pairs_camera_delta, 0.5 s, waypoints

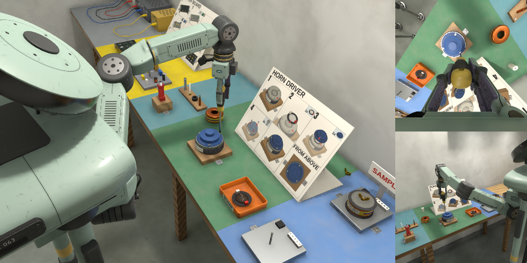R 83 -124 1273, 0 78 62, 32 -59 74, 31. Base. Camera 924, 0 -79 -62

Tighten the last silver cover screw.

position x=+2 y=+4 z=+3 rotation rx=-0.2 ry=+44.0 rz=+34.9 grip=-30 | base forward=+0 left=+0 turn_left=+0.0
